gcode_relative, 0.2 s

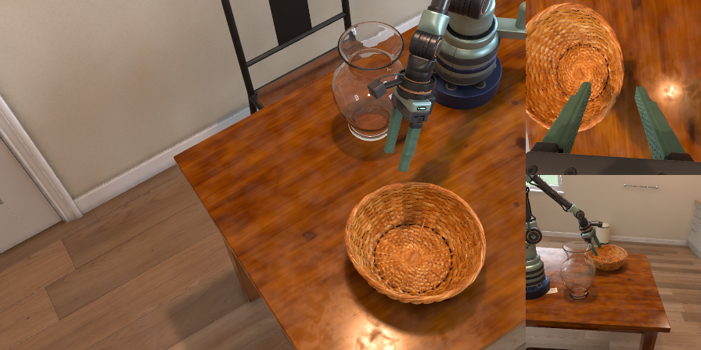R 353 -99 166, 44 -12 -89, -79 -53 -32, 56. Camera 1135 -10 1306, -50 -25 -83, -25 96 -13

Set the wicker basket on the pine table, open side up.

G91 G1 X0.2 Y0.0 Z0.6
